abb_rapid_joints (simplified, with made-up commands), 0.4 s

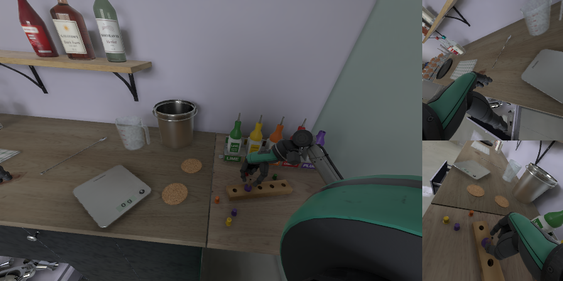R joints -19 36 47 124 80 -92 -24, 321 -396 69, -8 17 -98, 90 43 0, 12, tips 15 28 124, 15 66 125, 7 44 74, -10 40 66, -21 39 60. L joints 47 21 -15 104 22 -102 19, 572 207 153, 0 0 -100, -100 0 0, 96, tips 15 12 123, 21 -106 124, 4 -106 125, -13 -107 122, -28 -104 102. Torso joints 261. Base. Head -36 29. Camera 121 -53 474, 66 -51 -56, -58 -81 6
T_ROB_R: MoveAbsJ [-19.5,36.4,47.4,124.4,79.8,-92.2,-23.7], v10, fine, tool0;
T_ROB_R: g_MoveTo 11.6;
T_ROB_R: Set_thumb [14.9,28.1,124.3];
T_ROB_R: Set_index [15.0,65.5,125.4];
T_ROB_R: Set_middle [6.7,43.9,74.4];
T_ROB_R: Set_ring [-10.2,40.0,65.9];
T_ROB_R: Set_little [-21.2,39.4,59.6];
T_ROB_L: MoveAbsJ [46.5,20.9,-14.7,104.4,21.5,-101.7,19.0], v10, fine, tool0;
T_ROB_L: g_MoveTo 96.0;
T_ROB_L: Set_thumb [15.0,12.0,123.1];
T_ROB_L: Set_index [21.1,-105.7,124.2];
T_ROB_L: Set_middle [4.0,-106.2,125.3];
T_ROB_L: Set_ring [-12.6,-106.9,121.5];
T_ROB_L: Set_little [-28.1,-104.4,102.2];
Set_torso [261.4];
Set_base [0.0,0.0,0.0];
Set_head [-35.7,28.9];

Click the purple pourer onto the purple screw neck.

T_ROB_R: MoveAbsJ [-20.5,34.9,46.4,123.7,78.4,-90.6,-25.7], v50, fine, tool0;
T_ROB_R: g_MoveTo 1.0;
T_ROB_R: Set_thumb [15.0,35.3,124.3];
T_ROB_R: Set_index [16.2,57.2,125.5];
T_ROB_R: Set_middle [6.6,44.0,74.0];
T_ROB_R: Set_ring [-10.2,40.1,66.1];
T_ROB_R: Set_little [-21.6,39.6,59.5];
Set_base [0.0,-0.1,0.0];
